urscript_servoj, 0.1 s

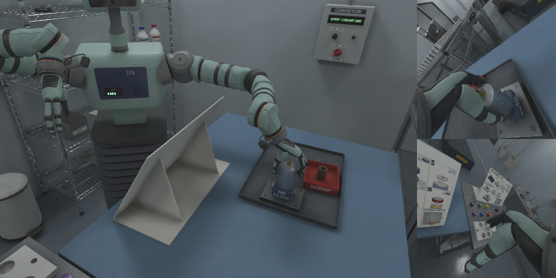R joints 111 66 -71 119 -133 104 -134, 473 -119 1133, 0 0 -100, 100 0 0, 81, tips 13 -10 103, 18 89 104, 3 89 105. L joints 62 75 -50 83 89 -115 134, 556 500 957, 1 -1 -100, -25 -97 1, 59, tips 13 -3 105, 20 -75 106, 5 -75 105. Torso joints 231. Base. Camera 1164 126 1454, -85 17 -50, 19 98 2
servoj([1.9291, 1.1539, -1.2377, 2.0829, -2.3215, 1.8192, -2.3329]) # right
rq_move(0) # right
set_thumb([0.013, -0.010, 0.103]) # right
set_index([0.018, 0.089, 0.104]) # right
set_middle([0.003, 0.089, 0.105]) # right
servoj([1.0894, 1.3065, -0.8758, 1.4561, 1.5452, -2.0025, 2.3366]) # left
rq_move(67) # left
set_thumb([0.013, -0.003, 0.105]) # left
set_index([0.020, -0.075, 0.106]) # left
set_middle([0.005, -0.075, 0.105]) # left
set_torso([0.231])
set_base([0.000, 0.000, 0.0000])

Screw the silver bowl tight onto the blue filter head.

servoj([1.9296, 1.1544, -1.2367, 2.0847, -2.3208, 1.8198, -2.3318]) # right
servoj([1.2058, 1.2029, -0.9630, 1.2835, 1.7427, -2.2956, 2.7497]) # left
rq_move(101) # left
set_thumb([0.013, -0.010, 0.105]) # left
set_index([0.020, -0.068, 0.106]) # left
set_middle([0.005, -0.067, 0.105]) # left
set_base([0.000, 0.000, -0.0004])
